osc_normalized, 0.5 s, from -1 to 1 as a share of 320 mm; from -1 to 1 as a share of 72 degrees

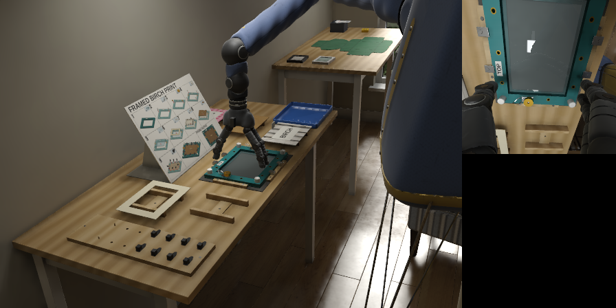R 619 -372 67, 0 10 -100, -98 20 2, 152, tips 0 -91 177, 15 90 178, -15 90 178. Base. Camera 228 1042 773, 26 -87 -43, -96 -26 -6

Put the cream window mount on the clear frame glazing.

[0.194, 0.243, 0.067, -0.017, 0.000, 0.003, -0.99, 0.000, 0.000, 0.000, 0.000, 0.000, 0.000, 0.000, 0.000, 0.000, 0.000, 0.000, 0.000]
